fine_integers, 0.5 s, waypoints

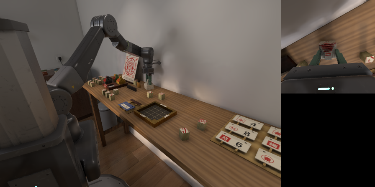R 414 -571 53, 0 0 -100, -100 7 0, 48. Base. Camera -484 -179 396, 86 -31 -41, -36 -93 -6
41383,-57133,5332,21373,-22992,-14,4768,0,0,0

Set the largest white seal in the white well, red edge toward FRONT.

41312,-57017,4618,21354,-22988,-50,6668,14,18,0
